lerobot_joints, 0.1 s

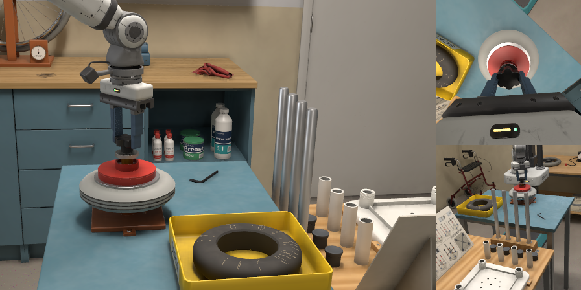R joints -26 26 97 0 58 -14, 547 235 173, 0 -1 -100, -64 77 -1, 46. Torso joints 489. Base. Camera 511 -932 534, 18 94 -30, 98 -18 4
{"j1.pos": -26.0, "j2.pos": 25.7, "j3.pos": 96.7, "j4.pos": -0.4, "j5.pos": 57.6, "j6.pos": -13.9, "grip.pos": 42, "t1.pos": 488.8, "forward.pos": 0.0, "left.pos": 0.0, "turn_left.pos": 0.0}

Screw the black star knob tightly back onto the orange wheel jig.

{"j1.pos": -25.9, "j2.pos": 25.5, "j3.pos": 97.0, "j4.pos": 0.0, "j5.pos": 57.3, "j6.pos": 16.7, "grip.pos": 31, "t1.pos": 488.7, "forward.pos": 0.0, "left.pos": 0.0, "turn_left.pos": 0.0}
